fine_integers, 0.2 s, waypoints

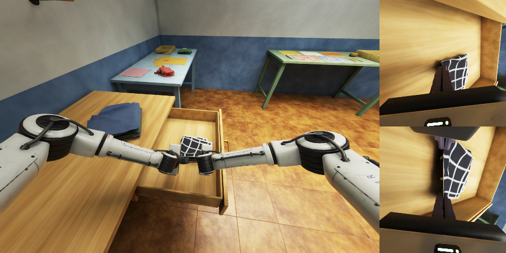R 563 -86 694, 63 -11 -77, 76 -12 64, 3. L 562 55 698, 63 -10 -77, 76 -12 64, 2. Base. Head 0 42. Camera 154 0 1288, 74 0 -67, 0 -100 0
56269,-8602,69443,19387,16473,5971,305,56182,5453,69766,19376,16605,5961,183,0,0,0,-16,7342

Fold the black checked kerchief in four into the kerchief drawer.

56062,-8502,69237,19390,16471,5980,0,55877,5458,69361,19355,16581,5930,81,-1,1,-11,15,7328
